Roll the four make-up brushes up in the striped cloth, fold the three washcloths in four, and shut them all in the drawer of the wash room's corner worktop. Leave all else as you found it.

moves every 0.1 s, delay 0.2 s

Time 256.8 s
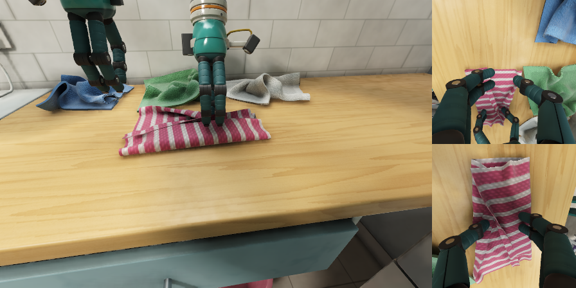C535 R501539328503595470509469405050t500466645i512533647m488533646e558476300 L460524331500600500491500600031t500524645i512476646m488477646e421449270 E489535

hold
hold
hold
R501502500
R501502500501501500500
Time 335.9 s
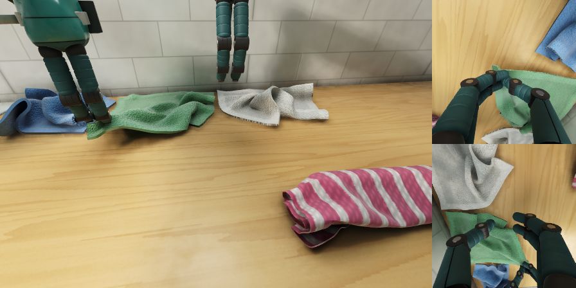C535 R499517332500600500510500401030t500476646i512523646m488523646e567453300 L450528312500600499457501590000t500504642i512500642m488491646e404436265 E489535

L492492482500497501500
L494494485
L496496491499499500500
L498497496
L499499498500499500500
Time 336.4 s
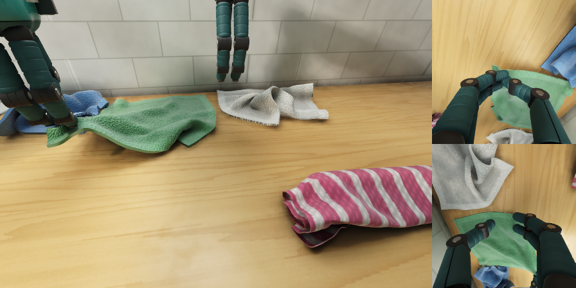C535 R499517332500600500510500401030t500476646i512523646m488523646e567453300 L446524302500600500453500588000t500503642i512499642m488491646e398430258 E489535

hold
L500500500
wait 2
R499500499t500501500 L500499500
R498501497500501500500t500505498i500496499m500496499 L500498500500501500500
R497503493500504500500t500502500i500498500m500498500 L500494500500502500500
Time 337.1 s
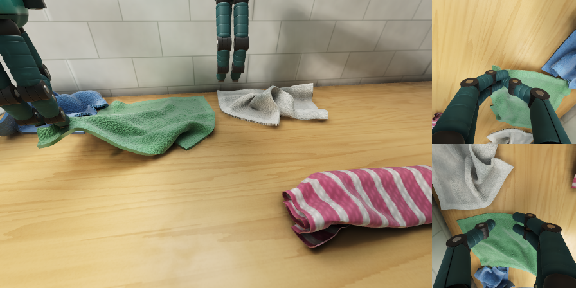C535 R499517332500600500510500401030t500476646i512523646m488523646e567453300 L445523301500600500451500587000t500503642i512499642m488491646e397429257 E489535

R495505490500506500500t500506498i500495499m500495499 L499490500500502500500
R493506487500507500500t500499501i500501501m500501501 L498486501500503500500e500491495
R491507483500508500500i500501501m500501501 L498483501500504500500
R490507482500509500500 L498482500500504500500
R490506483500510500500 L498482501500504500500
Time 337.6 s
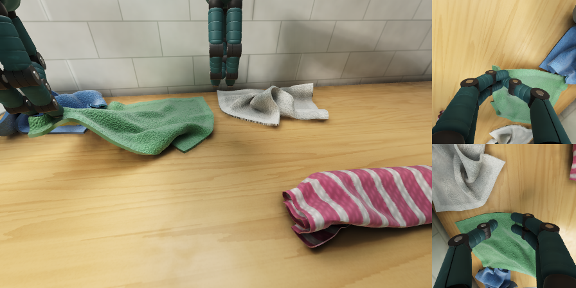C535 R497518327500600500502500400022t500481644i512520646m488520646e567454300 L445519301500600500455500589000t500503642i512499642m488491646e396427255 E489535

R492506485500508500500 L498486500500503500500
R494506488500506500500e497498500 L499489500500502500500
R496504492500504500500 L500493500
R497501496500502500500 L500496501500501500500
R499500499
